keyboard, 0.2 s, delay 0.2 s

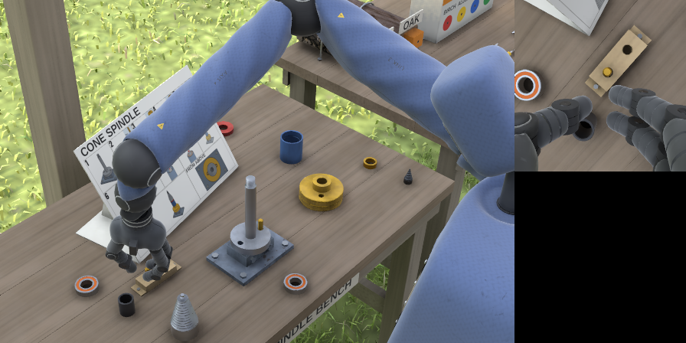R -238 1203 1180, -7 97 22, 99 10 -10, 16, tips 0 -20 177, 15 18 178, -15 18 178. Base. Camera 1297, 0 62 78, 100 -1 0

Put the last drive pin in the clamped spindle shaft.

-
